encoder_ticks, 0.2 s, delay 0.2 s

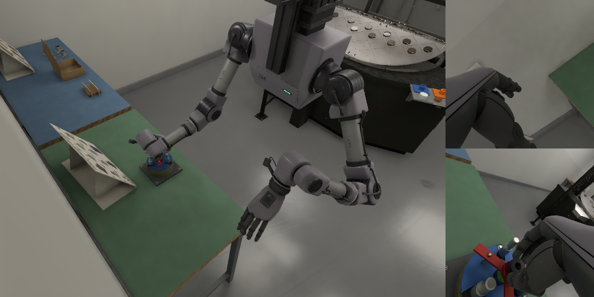R joints 20 5 60 -19 -111 140, 403 -398 145, -2 -1 -100, -82 -57 3, 22, tips 15 27 124, 22 64 125, 5 64 125, -12 43 56, -28 40 51. L joints 9 40 127 -145 92 -157, 441 270 409, 0 0 -100, -100 0 0, 96, tips 15 12 123, 26 -105 124, 5 -106 125, -16 -106 122, -40 -102 103. Torso joints 737. Base. Camera 845 500 1193, -49 -48 -72, -74 67 5
2274,2103,2729,1832,791,3646,22,15,27,124,22,64,125,5,64,125,-12,43,56,-28,40,51,2155,2508,3488,399,3091,258,96,15,12,123,26,-105,124,5,-106,125,-16,-106,122,-40,-102,103,737,0,0,2048

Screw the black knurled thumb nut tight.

2241,2091,2769,1774,825,3553,24,14,26,124,22,65,124,5,65,125,-12,43,56,-28,40,51,2154,2509,3489,400,3091,259,96,15,12,123,26,-105,124,5,-106,125,-16,-106,122,-40,-102,103,737,0,0,2048
